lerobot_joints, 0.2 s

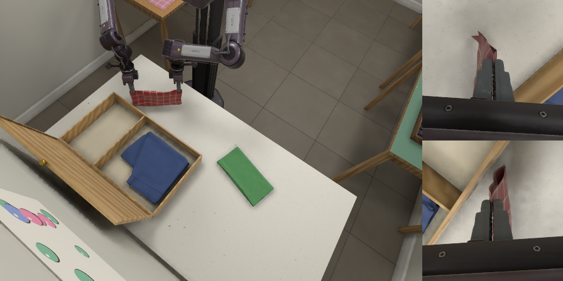R joints 51 23 -76 75 -59 -33 -8, 513 -36 159, 19 17 -97, -71 -65 -26, 2. L joints 52 34 -93 105 -80 -50 114, 350 144 160, 18 18 -97, 71 65 26, 2. Torso joints 943. Base. Camera 937 681 1208, -39 -19 -90, -59 80 9
{"right_j1.pos": 51.1, "right_j2.pos": 22.7, "right_j3.pos": -76.1, "right_j4.pos": 75.3, "right_j5.pos": -58.6, "right_j6.pos": -32.8, "right_j7.pos": -8.2, "right_grip.pos": 2, "left_j1.pos": 52.2, "left_j2.pos": 34.4, "left_j3.pos": -93.4, "left_j4.pos": 105.4, "left_j5.pos": -80.3, "left_j6.pos": -50.3, "left_j7.pos": 114.4, "left_grip.pos": 2, "t1.pos": 943.2, "forward.pos": 0.0, "left.pos": 0.0, "turn_left.pos": 0.0}

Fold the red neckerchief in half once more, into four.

{"right_j1.pos": 50.2, "right_j2.pos": 22.8, "right_j3.pos": -76.9, "right_j4.pos": 74.3, "right_j5.pos": -56.1, "right_j6.pos": -32.2, "right_j7.pos": -9.9, "right_grip.pos": 5, "left_j1.pos": 53.6, "left_j2.pos": 33.7, "left_j3.pos": -97.2, "left_j4.pos": 104.2, "left_j5.pos": -76.1, "left_j6.pos": -49.9, "left_j7.pos": 113.3, "left_grip.pos": 0, "t1.pos": 943.5, "forward.pos": 0.0, "left.pos": -0.1, "turn_left.pos": 0.0}
